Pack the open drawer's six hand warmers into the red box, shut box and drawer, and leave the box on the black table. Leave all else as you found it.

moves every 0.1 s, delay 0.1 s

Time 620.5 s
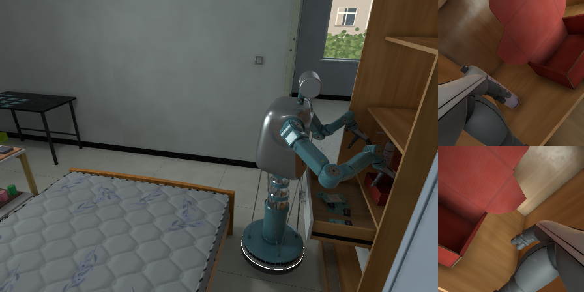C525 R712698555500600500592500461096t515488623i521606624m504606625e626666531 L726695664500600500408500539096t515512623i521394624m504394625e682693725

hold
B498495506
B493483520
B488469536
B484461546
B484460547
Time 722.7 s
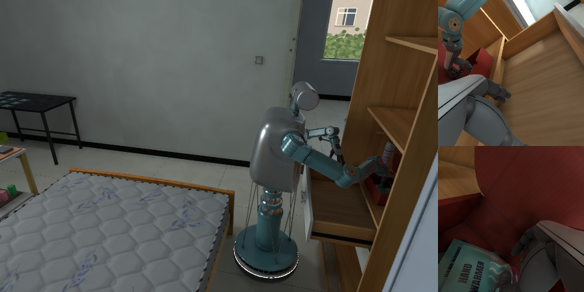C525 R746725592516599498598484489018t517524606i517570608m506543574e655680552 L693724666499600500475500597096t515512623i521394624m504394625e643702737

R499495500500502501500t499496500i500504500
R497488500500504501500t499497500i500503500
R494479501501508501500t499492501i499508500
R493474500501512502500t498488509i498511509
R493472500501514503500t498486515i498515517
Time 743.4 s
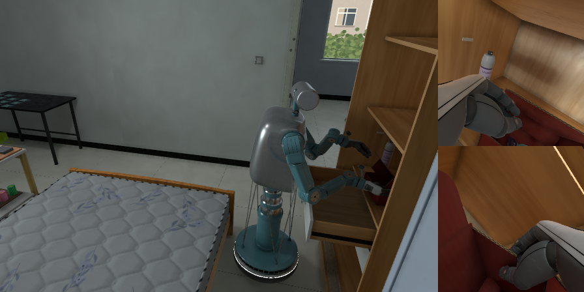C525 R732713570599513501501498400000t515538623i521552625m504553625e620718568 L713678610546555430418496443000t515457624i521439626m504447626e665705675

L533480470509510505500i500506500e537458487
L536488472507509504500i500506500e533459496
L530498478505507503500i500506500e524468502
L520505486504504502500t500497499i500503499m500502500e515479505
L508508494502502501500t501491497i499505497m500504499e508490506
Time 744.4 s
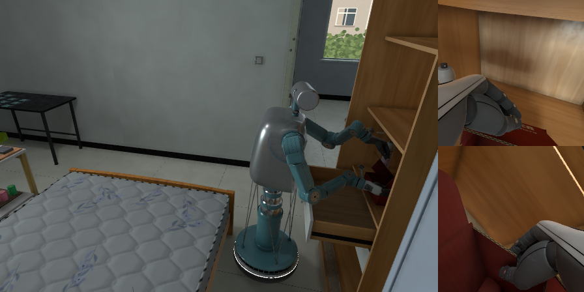C525 R732713571599514501501498400000t515538623i521553625m504553625e620718568 L728674595528569434409497458000t515457624i521446625m504450625e681685673

hold
hold
hold
hold
Rt501511496i500492497m501495497 L497504501e500501504
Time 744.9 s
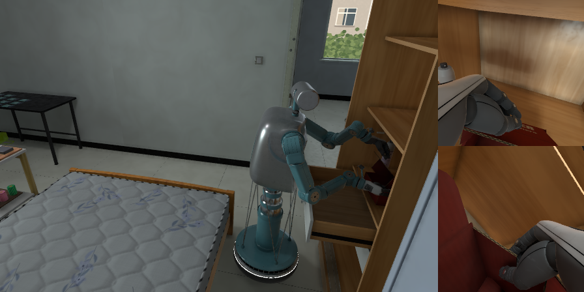C525 R732713571599514501501498400000t515538623i521553625m504553625e620718568 L728674595528569434409497458000t515456624i521446625m504450625e681685673

Rt502517493i499488495m501493496 L493507502e501502508
Rt502518493 L491509503e501503509
Rt502519492i499488494m500492496 L491509502500500499500e500503509
L491509501500500498500
L492509501500501498500
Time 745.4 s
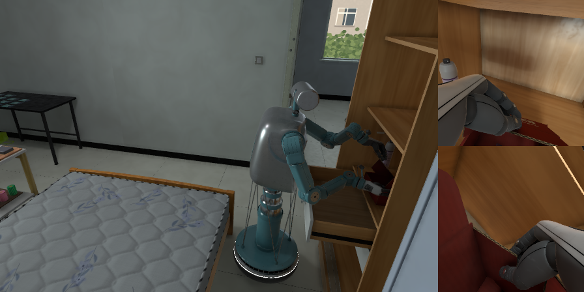C525 R732713571599514501501498400000t514539623i520552624m504552625e620717568 L724677596529569434409498458000t515456624i521446625m504449625e681687677

Ri499488495 L493510501500501498500
R501500500 L493511501
L494512501501500499500
L495513501501500498500
Rt504516494i501490496m501494497 L496514501501500498500
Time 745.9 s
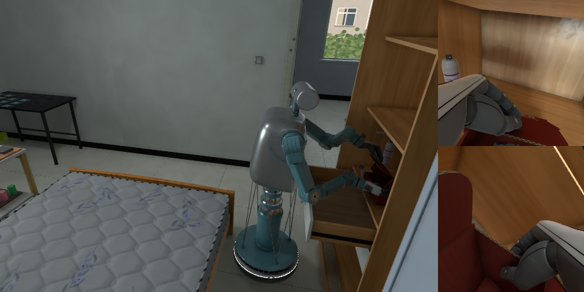C525 R732713571599514501501498400000t513539623i520551624m504552625e620717568 L721682597531568433409501459000t515456624i521446625m504450625e679691680

Rt504513496i501493497m500495498 L497514500501501498500
L498514500
L499514500501500499500
L500514500501500498500
L501515500500500498500e498505507
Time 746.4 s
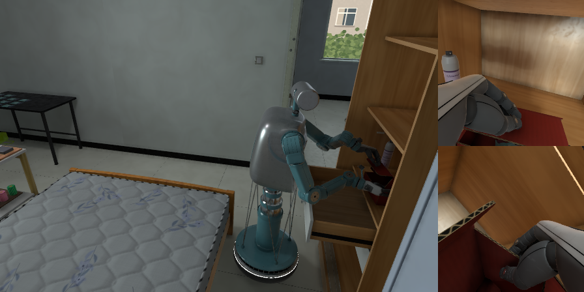C525 R732713571599514501501498400000t514538624i521551624m504552625e620717568 L719688597534567434409505459000t515456624i521446625m504450625e676694682

Rt504514495 L501515500500500498500
L502514500501500498500
L504513500
L505513499501501499500
L506513499501500498500
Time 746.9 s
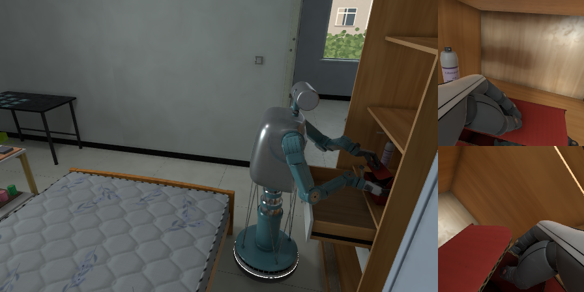C525 R732713571599514501502498400000t514538624i521551624m504552625e620718568 L721693597536566434409509460000t515457624i521446625m504450625e675696684

L507512499500500498500
L508511499500500498500
L509510499501500498500
L509510499501500498500
L509509499
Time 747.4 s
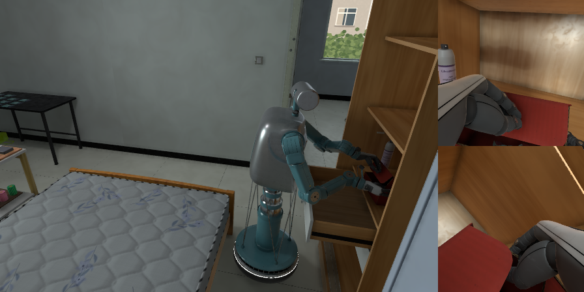C525 R732713571599514501501498400000t515538624i521551624m504552625e620718568 L724698596538565434409513460000t515457625i521446625m504451624e674698685

Rt504515495i499492497 L508507499500500499500
L506504499
Ri499491497m501493497 L504503500
Rt503517494i499490496m501493496 L503502500500500500500
Rt504519492i499489495m501492496
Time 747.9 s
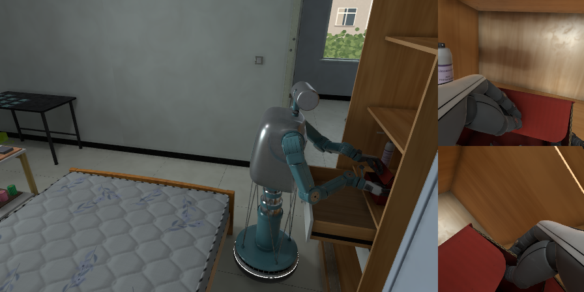C525 R733713571599514501501498400000t515538624i521552625m504552625e620718568 L726700596539564434409515460000t515457625i521446625m504451624e674698686

Ri499489495
Rt504521491i499488494m501492495
hold
hold
hold
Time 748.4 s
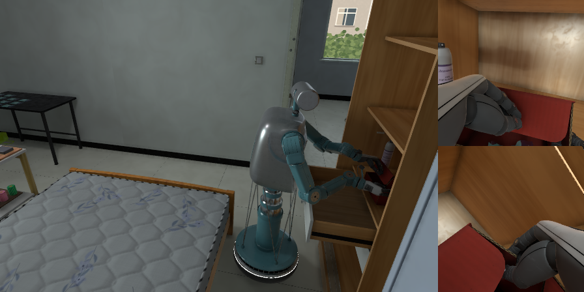C525 R733713571599514501501498400000t516539624i523551625m505551625e620718568 L726700596539564434409515460000t515457625i521446625m504451624e674698686

hold
hold
hold
hold
hold
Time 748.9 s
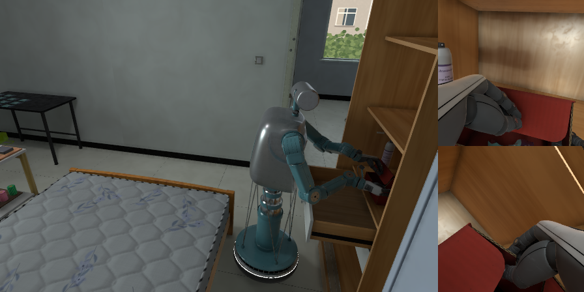C525 R733713571599514501501498400000t516539624i523551625m505551625e620718568 L726700596539564434409515460000t515457625i521446625m504451624e674698686

hold
hold
hold
hold
hold
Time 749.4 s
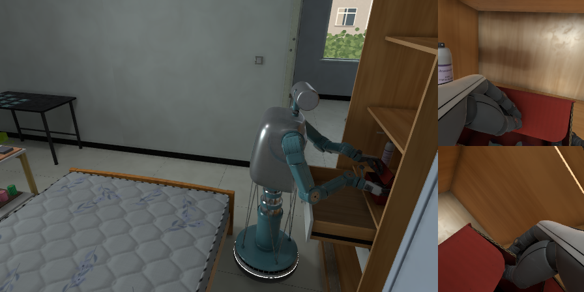C525 R733713571599514501501498400000t516539624i523551625m505551625e620718568 L726700596539564434409515460000t515457625i521446625m504451624e674698686

hold
hold
hold
hold
hold
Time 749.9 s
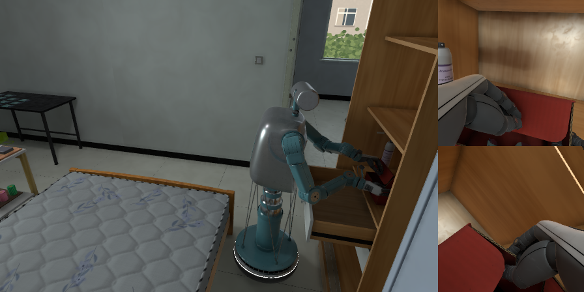C525 R733713571599514501501498400000t516539624i523551625m505551625e620718568 L726700596539564434409515460000t515457625i521446625m504451624e674698686

hold
hold
hold
hold
hold
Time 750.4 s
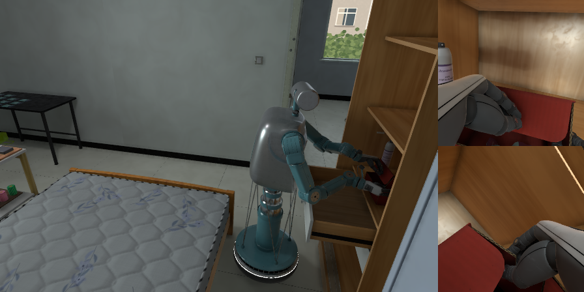C525 R733713571599514501501498400000t516539624i523551625m505551625e620718568 L726700596539564435409515460000t515457625i521446625m504451624e674698686

hold
hold
hold
hold
hold
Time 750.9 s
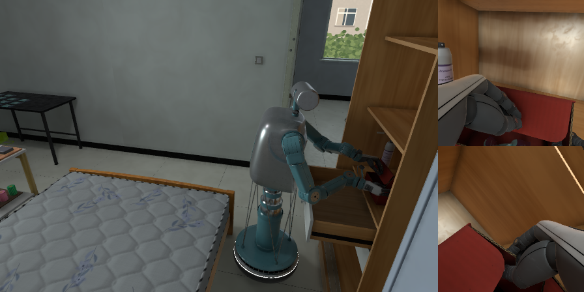C525 R733713571599514501501498400000t516539624i523551625m505551625e620718568 L726700596539565435409515460000t515457625i521446625m504451624e674698686

hold
L498497500
L495494501
L494491501
L495491500e503495501
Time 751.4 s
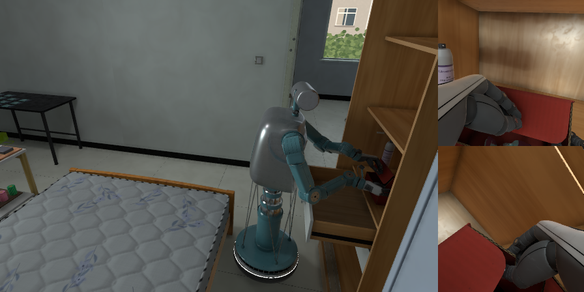C525 R733713571599514501501498400000t516538624i523551625m505551625e620718568 L725699596539565435410515460000t515457625i521446625m504451624e674698685

L496491500e504495500
Rt503517494i497490496m500494498 L498492500
R499500500t501506498i499497499m500498499 L499495500
R499499500t500499500i501500500m500501500
R500498499t500499500i501501500
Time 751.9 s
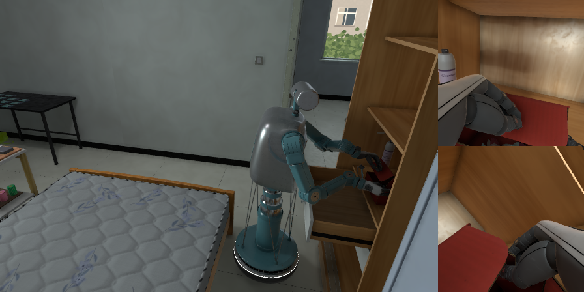C525 R732713571599514501501498400000t516538624i522552625m505552625e620718568 L723695597539565435409515460000t515457625i521446625m504451625e675696685

Rt500498500i501502500m500502500
R500498500t500498500i500502500m500502500
R499498500t500495500i500507500m500507500
R496498501t500491500i499511500m500511500
R492499502t500494500m499510500
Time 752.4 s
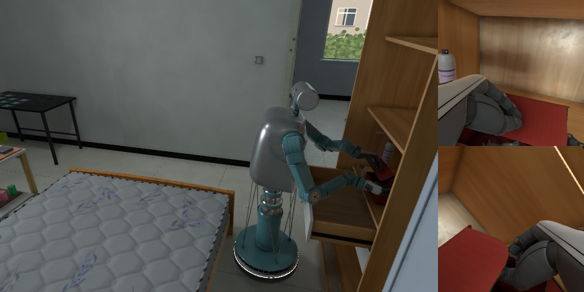C525 R732712571599514501501498400009t516533624i523557625m505557625e619718568 L723695597539564434409515460000t515457625i521446625m504450625e675696685

R484499503t499497500i498507500
R476499503
R470498501499499501500m500501500e475507491 L500500500
R467497496498498502500t500504500i500498500m500497500e472506484
R472494484497495504500t500505500i500497500m500495500e473503473
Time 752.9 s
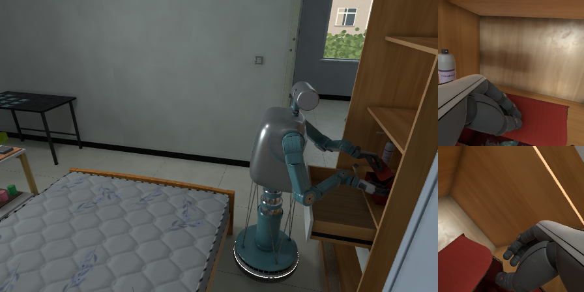C525 R720711572599516502503497400022t515528624i521566625m504565625e608721564 L723695597539565434409515460000t515457625i521446625m504450625e675696685

R482491474495492506500t500505500i500497500e478498463 L500501500
R496487472493489508500t500504500i500497500m500495500 L500503500
R508484476492487509500t500504500i500496500m500495500 L499504500
R516481483491487510500t500504500m500495500 L499505500
R520480489491487510500t500504500i500496500m500495500 L498505500
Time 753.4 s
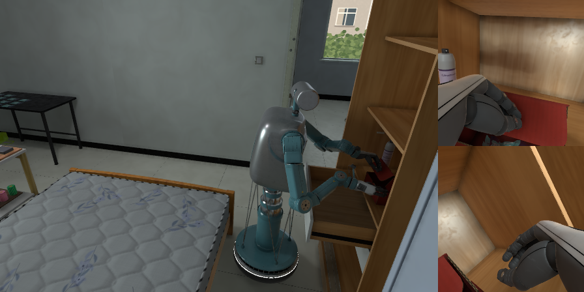C525 R716706560594530517521488403009t515535624i521561625m504558625e605716544 L723696597539564434409515460000t515457625i521446625m504450625e675697686

R522481493492486510500t500504500i500496500m500495500 L498506500
R523482495492486510500t500504500i500496500m500495500e526474469 L498506500
R523484497492487510500t500504500i500496500e527472473 L499506500
R524487500492487510500t500504500i500496500 L499505500
R524489503492487510500i500496500
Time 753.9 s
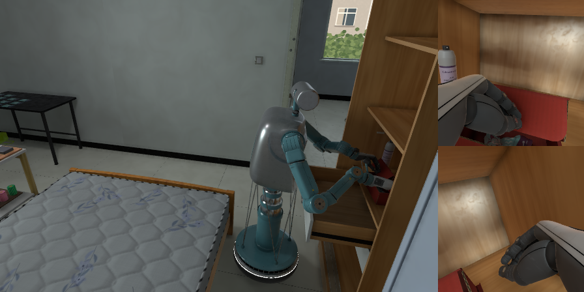C525 R728697558580550532547480414000t515541624i521555625m504551625e619703530 L722698597539564434409515460000t515457625i521446625m504450625e674698686

R525491505491487511500t500501500i500499500
R525492505491486510500t500507498i499496499m500497499 L500501500
R525494507492486510500t501515494i499491496m500495497
R526497511492487510500t501517493m500495497
R527501516492487510500t501507497i500496498m500498499
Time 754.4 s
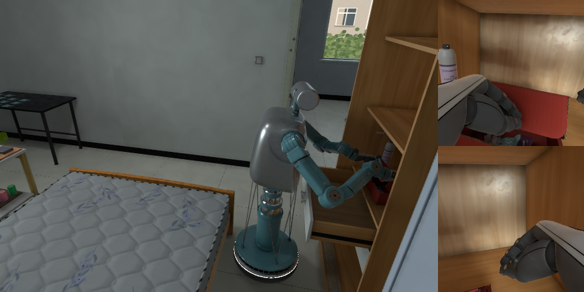C525 R740693561560569540571479432000t515544624i521553625m504549625e634689527 L721699597539565435409515460000t515457625i521446625m504450625e674698686

R527504519492487510500t501502499i500499499m501500500
R527506520492487510500t500501499m501500500
R528508521491487510500i500499500
R528511522491487510500t500502499m500499500
R527517524492488509500
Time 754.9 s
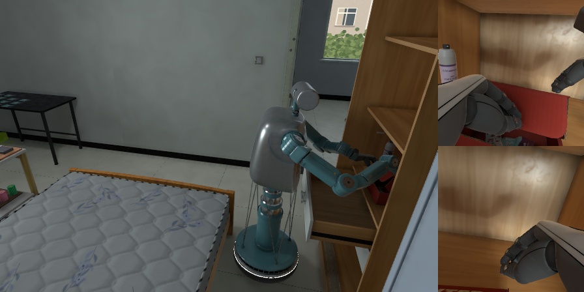C525 R754697571535585540588485455000t515543624i522554625m505550625e651677539 L721699597539565435410515460000t515457625i521446625m504450625e674698686

R526524525493489508500
R523530524494491506500
R517532522496494505500i499498499
R509531516497497503500
R503527511t500503499
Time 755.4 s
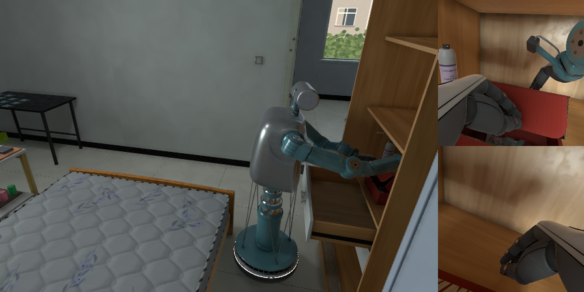C525 R765711584517592536596493472000t515543624i521554625m505550625e662668562 L722699597539565435409515460000t515457625i521446625m504450625e674698686

R500520505499500500500
R500512503
R500506502
hold
R500501499
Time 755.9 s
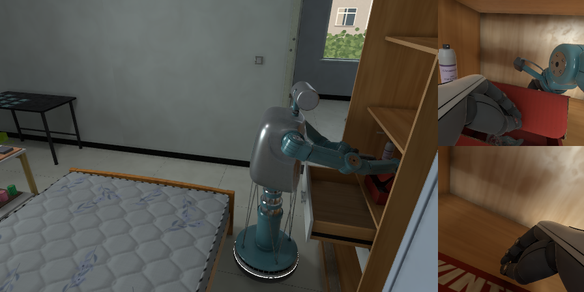C525 R765718586517592535596493472000t515543624i521554625m505550625e662669566 L722699597539565435409515460000t515457625i521446625m504450625e674698686

hold
hold
hold
hold
hold
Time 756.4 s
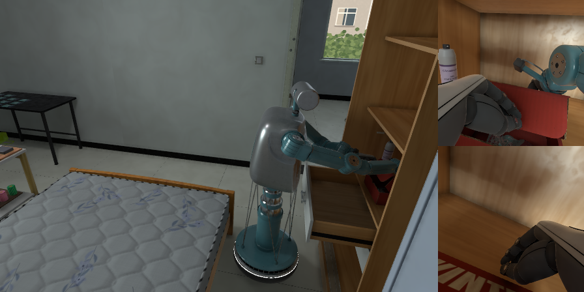C525 R765718586517592534596493472000t515543624i521554625m505550625e662669566 L722699597539565435409515460000t515457625i521446625m504450625e674698686

R497490502499497503500e502491496 L501501500
R494480505498494506500e503484495
R489476506498495507500e502486489 L501500500
R485478506498497507500e499493483 L501500500
R483481504498498507500
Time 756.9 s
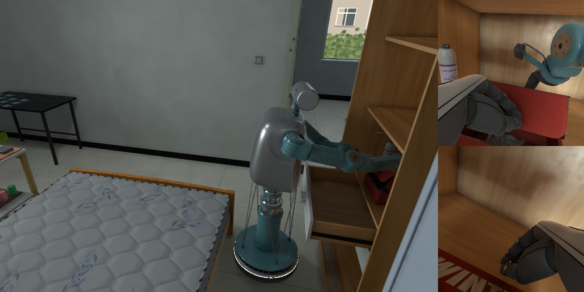C525 R762711588507594533598500478000t515543624i521554625m505550625e663664561 L722699597539565434409515460000t515457625i521446625m504451625e674698686

R483485503498499506500 L502501500
R486491503 L502501500
R490498502 L502503499
R493502501 L502506499
R495502501501500499500 L503509499
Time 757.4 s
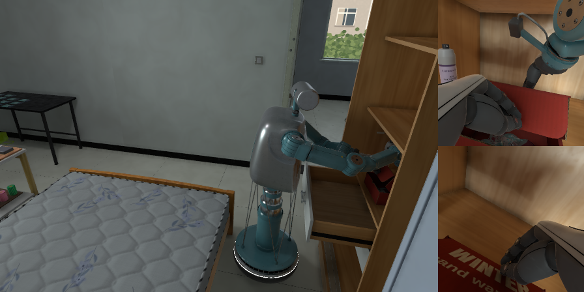C525 R754705590501595531598506479000t515543624i521554625m505550625e661665554 L722699597539565435410515460000t515457625i521446625m504451625e673699686

R496502500501500498500 L504510499
R496502500501500497500t500503500 L504509499
R496503500501500498500t500505499i500495499m500497499 L502507500
R496503501501499498500 L501506500
R496503501501500498500i500495498 L501505500
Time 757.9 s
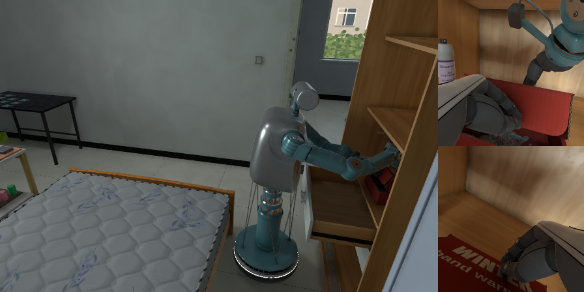C525 R752706590505595532598502479000t515545624i521555626m504551626e659668549 L724704596539565434409515460000t515457625i521446625m504451625e672700687

R496504501501500499500 L500504500
R496504501501500499500 L499504500
R496504501501500499500 L499503500
R497505501 L499502500
R498505501501500500500 L500502500
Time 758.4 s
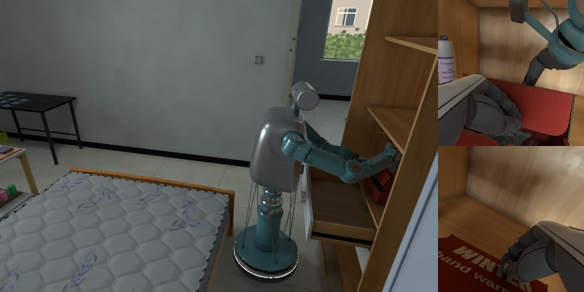C525 R751706590509594533598498479000t515545624i521554625m504551626e657670547 L723706597539565435410515460000t515457625i521446625m504451624e671701687

L500501500
R498504501
R498504501500500501500
hold
hold
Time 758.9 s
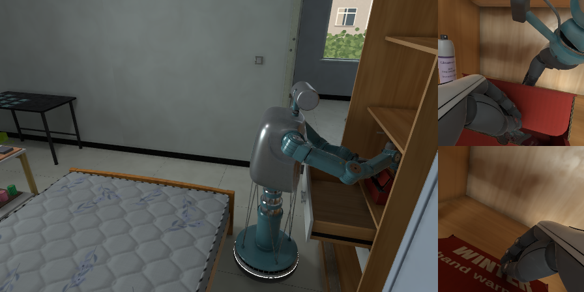C525 R751706590510594534598497479000t515545624i521554625m504551626e657671546 L723706597539565435409515460000t515457625i521446625m504451624e671701687

hold
R498505501 L501501500
R498506501 L500502500
R497507501 L499503500e502499502
R497508502 L499503500
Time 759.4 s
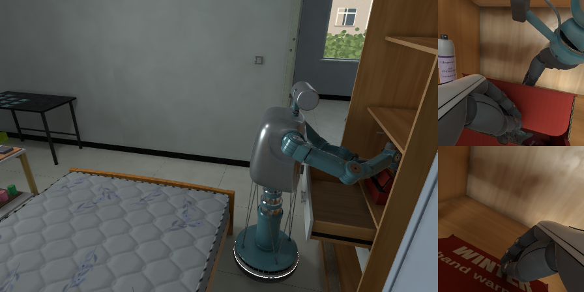C525 R751706590510594534598497479000t515545624i521554625m504551626e657671546 L723707597539565435410515460000t515457625i521446625m504451624e671701688

R496509502 L499503500
R496509502 L499504500
R496509501 L498504500
R496509501 L498505501
R496509501 L498505501
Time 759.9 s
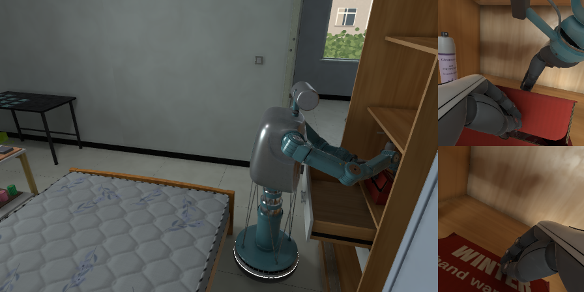C525 R750708590510594534598497479000t515545624i521554625m504552626e656672545 L722709597539565435409515460000t515457625i521446625m504451624e671702688

R497509502 L498504500
R497510502t501505498m500496498 L499502500
R496510502t501503499i499497499m500497498
R496509501t500502500 L499500500
R497510501m500497499 L496499501t501496498
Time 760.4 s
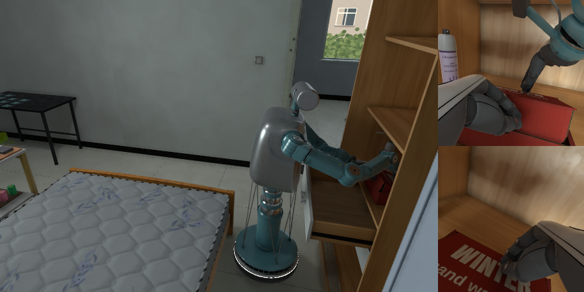C525 R749709590510594534598497479000t515545624i521554625m504553626e655673545 L720710597539565435409515460000t515457625i521446625m504451624e670703689

R497510501i500497499 L490498503
R497509501t501502499 L485497505
R497508501 L481497508t500497499
R498508501 L480496509e497502508
R498506501t500502499 L483496507
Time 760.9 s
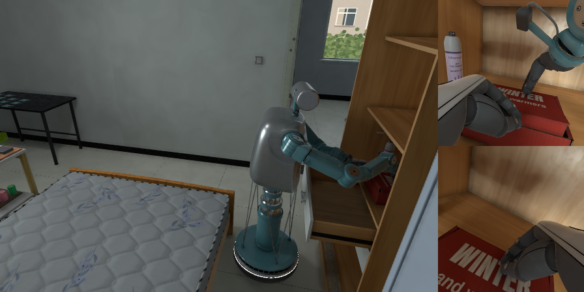C525 R748712591509594534598498479000t515544624i521554625m504551625e655675545 L713709600539564434409515460000t515457624i521446625m504450625e668704691

R496504502i500498499 L488497505
R491499504500500500500 L494499503
R486493506i500497499 L498500501
R478491508501500499500
R470493510
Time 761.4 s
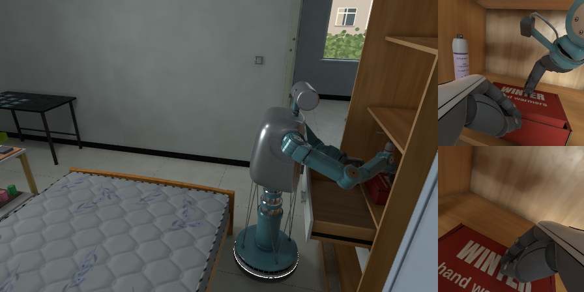C525 R743710593510594534598497479000t515544624i522554625m504550625e652676541 L709708602539565434409515460000t515457624i521446625m504450625e667705692

R469499510
R474503509500500500500
R484509505
R492512502
R496513501
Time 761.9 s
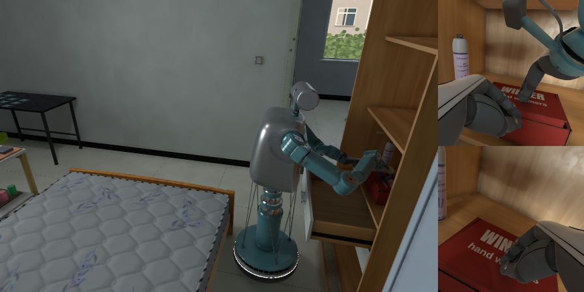C525 R731711597511593534598496479000t515544624i522554625m504550625e647681536 L709708602539565434409515460000t515457624i521446625m504450625e667705692

R498511501
R500507500
R500504500
R500503500500500500500
hold
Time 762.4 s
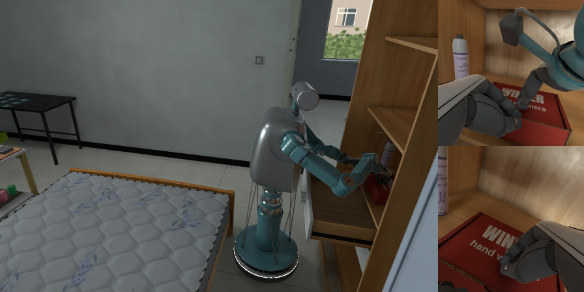C525 R730714597511593534598496479000t515544624i522554625m504550625e647682537 L709708602539564434409515460000t515457624i521446625m504450625e667705692

hold
hold
hold
hold
hold
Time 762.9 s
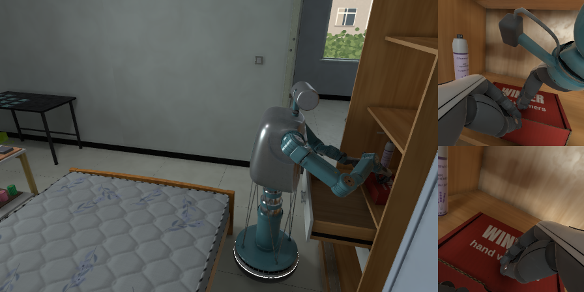C525 R730714597511593534598496479000t515544624i522554625m504550625e647682537 L709708602539565434409515460000t515457624i521446625m504450625e667705692

hold
hold
hold
hold
hold
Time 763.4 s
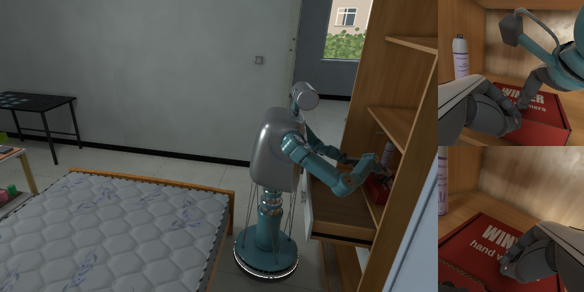C525 R730714597511593534598496479000t515544624i522554625m504550625e647682537 L709708602539565434409515460000t515457624i521446625m504450625e667705692

hold
hold
hold
hold
hold
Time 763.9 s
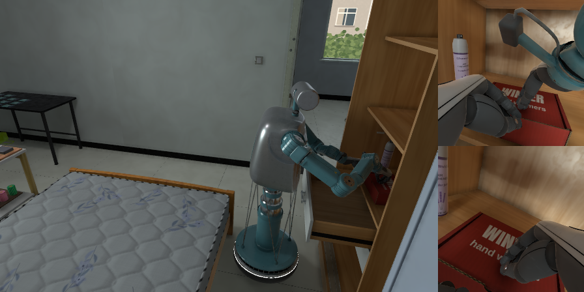C525 R730714597511593534598496479000t515544624i522554625m504550625e647682537 L709708602539565434409515460000t515457624i521446625m504450625e667705692

hold
hold
hold
hold
hold
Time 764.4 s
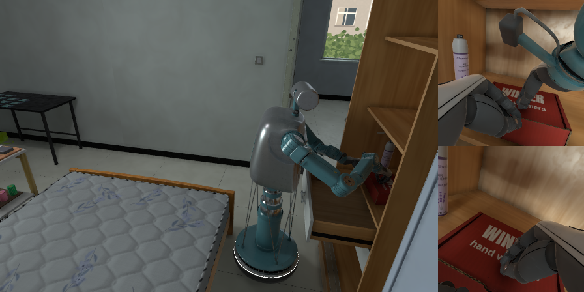C525 R730714597511593534598496479000t515544624i522554625m504550625e647682537 L709708602539565434409515460000t515457624i521446625m504450625e667705692

hold
hold
hold
hold
hold
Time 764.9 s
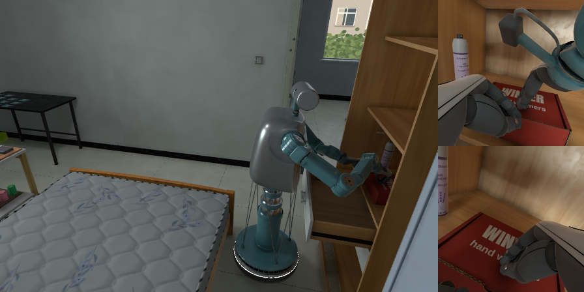C525 R730714597511593534598496479000t515544624i522554625m504550625e647682537 L709708602539565434409515460000t515457624i521446625m504450625e667705692

hold
hold
hold
hold
hold
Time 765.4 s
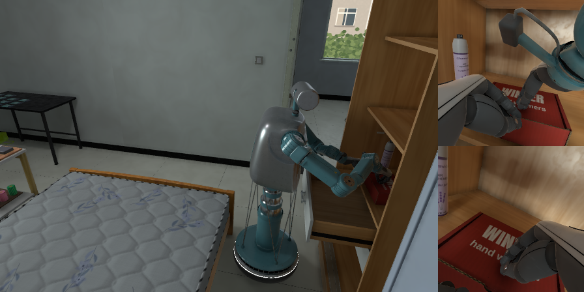C525 R730714597511593534598496479000t515544624i522554625m504550625e647682537 L709708602539565434409515460000t515457624i521446625m504450625e667705692

R499500499 L499501507502501498500
R499497498t500496501i500504501m500506502 L496503515504501496500
R499490497t500476503i501522503m499522503 L492505528507501494500
R500483495t500460501i502537501m500540501 L489507539509502491500e495497539
R501482489t500460499i499531500m500539499 L487509547511502489500e493494547
